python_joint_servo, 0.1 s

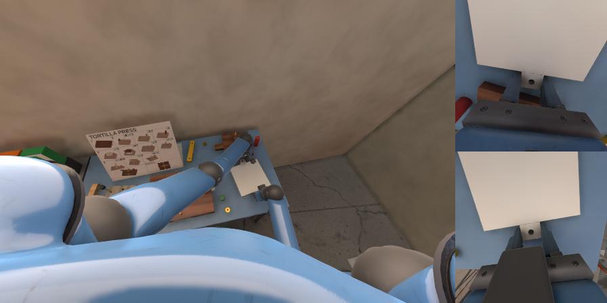R joints -14 -16 107 5 -74 -16, 381 -122 17, 25 15 -96, 50 -87 0, 40. L joints -24 38 36 0 -74 53, 582 -7 13, 0 0 -100, -49 87 0, 40. Torso joints 808. Base. Camera 99 11 870, 53 8 -84, 16 -99 0
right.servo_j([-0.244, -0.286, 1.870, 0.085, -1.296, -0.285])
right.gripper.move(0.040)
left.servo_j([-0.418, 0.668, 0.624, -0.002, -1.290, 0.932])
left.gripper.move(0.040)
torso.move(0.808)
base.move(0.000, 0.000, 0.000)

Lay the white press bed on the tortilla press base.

right.servo_j([-0.245, -0.287, 1.882, 0.084, -1.306, -0.281])
right.gripper.move(0.030)
left.servo_j([-0.418, 0.659, 0.653, -0.001, -1.310, 0.931])
left.gripper.move(0.030)
